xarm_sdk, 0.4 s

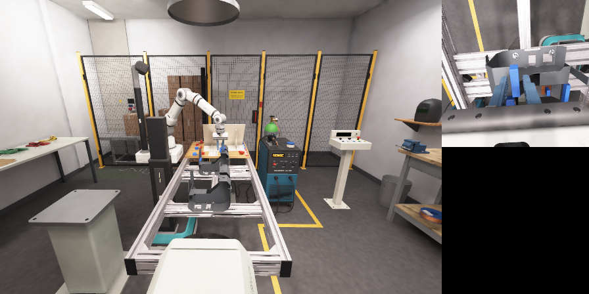R -243 -501 215, 0 -1 -100, 0 100 -1, 26. Base. Camera -1567 -531 638, 96 2 -30, 2 -100 0
arm.set_servo_cartesian([-243.4, -501.1, 214.8, -179.7, -0.1, -179.8])
arm.set_gripper_position(199)
base.move(0.0, 0.0, 0.0)

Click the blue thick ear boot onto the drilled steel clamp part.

arm.set_servo_cartesian([-233.8, -504.6, 248.7, -179.8, -0.5, -186.2])
arm.set_gripper_position(362)
base.move(-0.2, 0.0, 0.0)
